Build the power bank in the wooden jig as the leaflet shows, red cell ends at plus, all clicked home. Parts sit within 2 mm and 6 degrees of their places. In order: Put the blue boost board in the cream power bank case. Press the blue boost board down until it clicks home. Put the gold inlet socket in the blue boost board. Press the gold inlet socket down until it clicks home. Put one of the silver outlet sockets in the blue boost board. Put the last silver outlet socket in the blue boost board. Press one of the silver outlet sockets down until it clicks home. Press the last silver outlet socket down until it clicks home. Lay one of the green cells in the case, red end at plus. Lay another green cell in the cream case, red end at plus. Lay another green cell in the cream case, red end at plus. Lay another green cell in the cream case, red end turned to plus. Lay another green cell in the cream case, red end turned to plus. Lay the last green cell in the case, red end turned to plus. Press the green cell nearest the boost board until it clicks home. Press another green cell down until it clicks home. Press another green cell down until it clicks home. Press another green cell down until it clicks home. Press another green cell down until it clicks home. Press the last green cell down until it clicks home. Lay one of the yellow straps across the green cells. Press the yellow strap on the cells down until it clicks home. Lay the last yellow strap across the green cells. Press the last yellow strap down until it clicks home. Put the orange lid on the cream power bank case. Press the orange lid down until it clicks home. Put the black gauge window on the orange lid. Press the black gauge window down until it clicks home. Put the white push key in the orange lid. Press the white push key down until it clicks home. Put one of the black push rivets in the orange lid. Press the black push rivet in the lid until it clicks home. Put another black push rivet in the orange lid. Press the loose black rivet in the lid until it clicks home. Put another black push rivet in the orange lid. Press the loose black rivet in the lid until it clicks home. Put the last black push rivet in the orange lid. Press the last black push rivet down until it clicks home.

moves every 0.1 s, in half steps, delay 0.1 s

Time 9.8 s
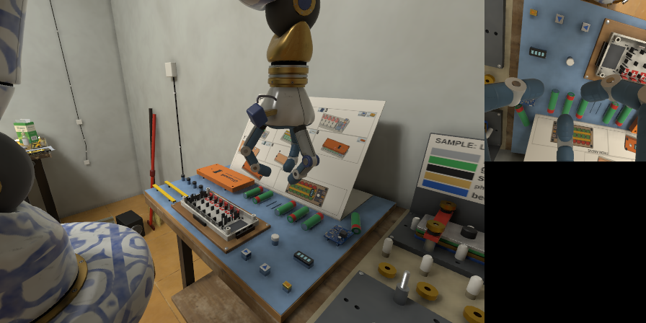C520 R516540349499600500455500589036t500470634i521512633m479512633e445443330

R536532503501482498500t500506500
R536532503501482498500t500504500i500501500m500501500
R536530503500482500500t500508497i492496495m508495496
R536530503500482500500t500501500i499500500m501500501
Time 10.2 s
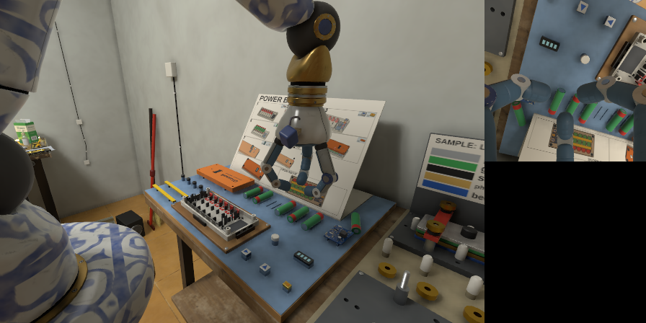C520 R525548350499600500442500581028t500477633i519511633m481511632e456449336

R535532505501482498500t500504498i494496497m506496497e534524522
R536532503501482498500t500499501i503501502m497502502
R536530503500482500500
R536530503500484500500i504502502
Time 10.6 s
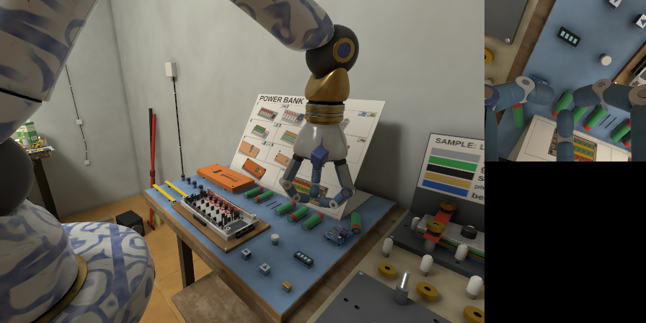C520 R533555351499600499431500573021t500480632i515509631m485509631e464454340

R536530503501484498500
R531528503501484498500
R530526502500484500500
R525524502500486500500
